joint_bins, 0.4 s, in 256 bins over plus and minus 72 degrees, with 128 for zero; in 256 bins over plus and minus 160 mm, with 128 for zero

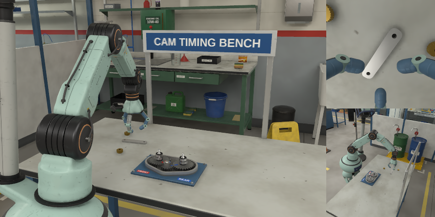R joints -24 37 85 -5 52 6, 503 231 61, -1 -1 -100, 93 36 -2, 50, tips 0 -33 133, 29 17 133, -28 16 134. Torso joints 276. Base. Camera -507 -695 581, 77 57 -29, 59 -80 -2

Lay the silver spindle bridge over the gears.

128 130 126 129 127 129 90 128 128 128 128 128 128 128 128 128 128 128 128 128
